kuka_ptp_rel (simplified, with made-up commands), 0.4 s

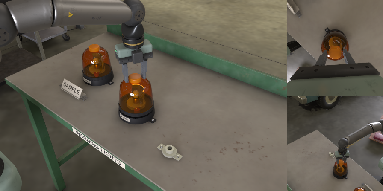R joints 45 29 32 79 -15 76 -73, 551 -227 159, 0 0 -100, 87 -50 0, 52. Torso joints 448. Camera -7 -753 662, 60 52 -61, 65 -76 -2

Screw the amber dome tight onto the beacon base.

PTP_REL {A1 -0.34, A2 -0.09, A3 -0.51, A4 0.05, A5 0.19, A6 -0.08, A7 1.90}
GRIP(33.6)
